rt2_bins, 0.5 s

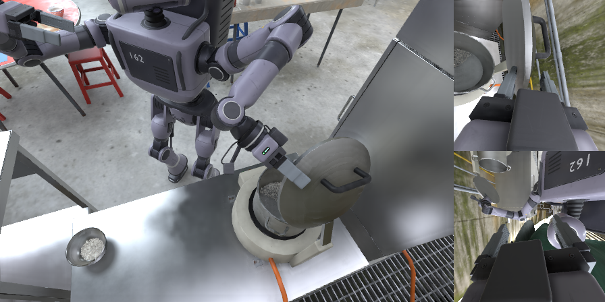R 335 -77 659, -47 82 -34, -82 -54 -18, 94. L 398 607 536, 6 88 -47, 72 29 63, 50. Camera 695 554 974, -54 -22 -82, -42 91 3

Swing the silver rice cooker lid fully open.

0 128 128 128 128 128 128 0 181 184 153 135 158 83 37
